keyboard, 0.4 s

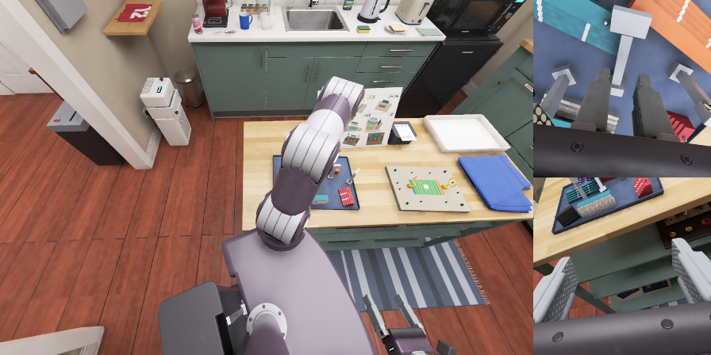R 350 663 -17, -7 39 92, 98 20 -1, 94. L 244 765 484, 5 100 2, 96 -5 28, 26. Base. Head 67 60. Camera 855, 1 86 51, 100 -2 0

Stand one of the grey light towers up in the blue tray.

L> d1 f35 w2 i1 e1 l2
